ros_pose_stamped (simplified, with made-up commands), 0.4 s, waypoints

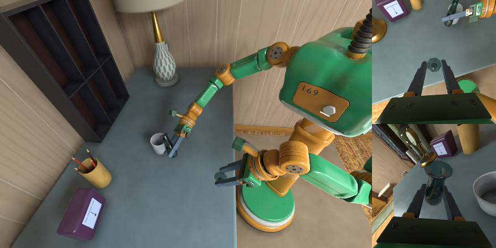R 526 -287 889, 88 32 -35, 5 -79 -61, 41. L 459 -45 987, 33 -51 -80, -85 -52 -2, 38. Camera 647 114 1490, -33 -60 -73, -81 57 -10
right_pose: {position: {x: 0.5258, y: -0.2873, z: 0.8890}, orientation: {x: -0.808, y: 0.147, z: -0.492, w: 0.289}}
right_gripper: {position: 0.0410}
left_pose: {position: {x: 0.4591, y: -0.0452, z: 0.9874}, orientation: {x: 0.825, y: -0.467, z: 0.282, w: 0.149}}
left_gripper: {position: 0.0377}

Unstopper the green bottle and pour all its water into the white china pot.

right_pose: {position: {x: 0.5315, y: -0.3112, z: 0.8899}, orientation: {x: -0.799, y: 0.201, z: -0.490, w: 0.284}}
right_gripper: {position: 0.0312}
left_pose: {position: {x: 0.4589, y: -0.0449, z: 0.9876}, orientation: {x: 0.825, y: -0.467, z: 0.282, w: 0.149}}
left_gripper: {position: 0.0001}
